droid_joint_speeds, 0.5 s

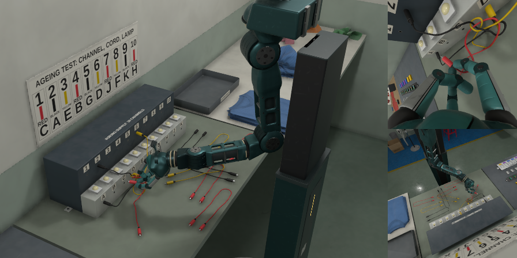R joints -43 -17 101 95 16 88, 405 228 888, 60 33 -73, -66 -32 -68, 17, tips 0 30 106, 9 5 150, -9 5 150. Torso joints 771. Base. Camera -469 1339 2009, 42 -73 -53, -86 -52 3

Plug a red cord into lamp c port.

[-0.04, 0.35, -0.18, 0.75, 0.91, -0.58, 0.99, 0.000, 0.000, 0.000, 0.000, 0.000, 0.000, 0.000, 0.000, 0.000, 0.000, 0.000, 0.000, 0.000]
